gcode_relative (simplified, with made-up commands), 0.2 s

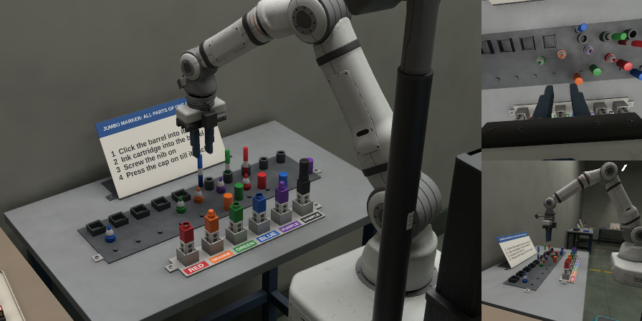R 577 160 164, 0 0 -100, 7 -100 0, 26. Base. Camera -820 907 1036, 74 -45 -49, -52 -85 -1

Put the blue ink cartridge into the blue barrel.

G91 G1 X40.4 Y-18.8 Z-10.9
